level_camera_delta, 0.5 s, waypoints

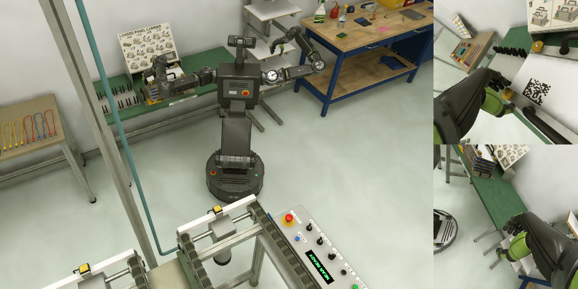R 419 1270 2100, 0 100 2, -87 -1 50, 46, tips 15 16 124, 21 78 125, 4 78 125, -13 78 122, -28 80 109. L -509 1419 1970, 0 100 1, 99 0 -10, 45, tips 15 -17 124, 21 -76 125, 4 -77 125, -13 -77 121, -27 -79 109. Base. Camera 2442, -1 73 68, 100 1 0

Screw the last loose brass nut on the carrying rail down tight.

R500500500500500500501t500500500i500500500m500500500l500500499 L480497494499500499489t501499500i500500501m500499500r500500500l500501500 B500499500
